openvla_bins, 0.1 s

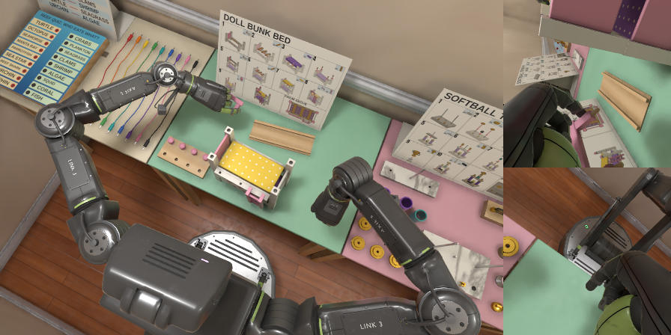R 222 102 886, 19 -8 98, -38 91 15, 40, tips 15 9 124, 15 85 126, 6 44 74, -10 40 66, -21 39 60. L -79 -206 1035, 45 -11 88, -76 -57 32, 53, tips 15 0 124, 15 -92 126, 6 -45 62, -10 -42 56, -22 -42 51. Base. Camera 1829, -1 -31 -95

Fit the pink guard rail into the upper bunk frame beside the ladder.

128 128 128 128 128 128 106 128 128 128 128 128 128 128 128 128 128 128 128 128 128 128 126 129 111 144 142 128 101 128 128 128 128 128 128 128 128 128 128 128 128 128 128 128 128 128 128
